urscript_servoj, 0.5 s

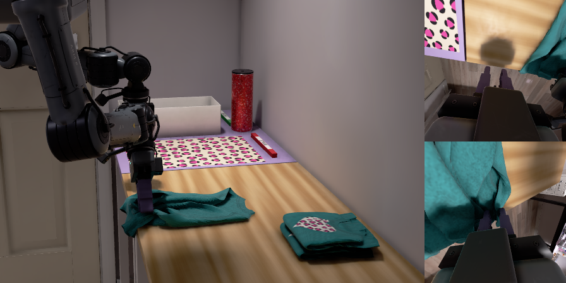R joints 11 6 -78 87 -4 -114 69, 215 -16 32, 10 -54 -84, 15 -82 55, 22. L joints -38 20 -23 133 46 -91 -6, 179 229 101, -1 0 -100, 17 -99 0, 24. Torso joints 626. Base. Camera 298 -1395 595, 5 96 -28, 100 -5 1
servoj([0.1941, 0.1026, -1.3654, 1.5252, -0.0709, -1.9970, 1.1999]) # right
rq_move(197) # right
servoj([-0.6718, 0.3554, -0.4039, 2.3248, 0.8057, -1.5913, -0.1073]) # left
rq_move(191) # left
set_torso([0.626])
set_base([0.000, 0.000, 0.0000])

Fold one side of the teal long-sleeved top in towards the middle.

servoj([0.1476, 0.1442, -1.2913, 1.6885, -0.0654, -1.9937, 1.1387]) # right
rq_move(188) # right
servoj([-0.6734, 0.3553, -0.4074, 2.3260, 0.8063, -1.5829, -0.1055]) # left
rq_move(183) # left
